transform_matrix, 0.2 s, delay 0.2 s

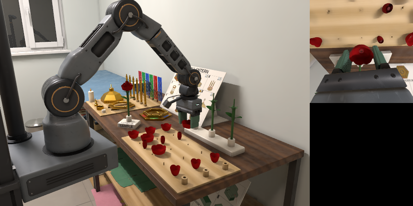R 524 -81 110, 1 0 -100, 2 100 0, 56. Base. Camera -167 -760 476, 58 76 -28, 79 -61 -2
matrix: -1.000 0.017 0.010 0.524 0.017 1.000 -0.003 -0.081 -0.010 -0.002 -1.000 0.110; gripper: 0.056
base: 0.000 0.000 0.000

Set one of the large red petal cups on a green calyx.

matrix: -0.997 0.073 0.010 0.570 0.073 0.997 -0.003 -0.093 -0.011 -0.002 -1.000 0.194; gripper: 0.052
